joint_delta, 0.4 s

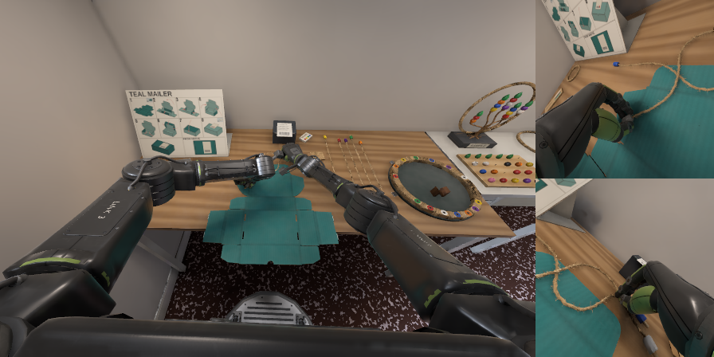R joints 58 5 -74 26 28 2 36, 740 -51 816, 48 22 -85, 78 33 53, 0, tips 14 47 123, 24 49 125, 6 53 125, -10 43 56, -22 42 51. L joints 72 13 -99 73 41 -90 120, 561 103 823, 2 1 -100, -63 -77 -2, 10, tips 15 -35 124, 25 -58 126, 6 -60 125, -10 -40 59, -21 -40 53. Torso joints 453. Base. Head 2 50. Camera 102 3 1417, 64 2 -77, 4 -100 0

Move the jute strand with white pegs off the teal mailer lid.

R410597701808386212482519t501479502i500516501m500515500r500499506l501498505 L530527498531486515450490t501488496i498506497m500506498r499498498l500499499 B500500500
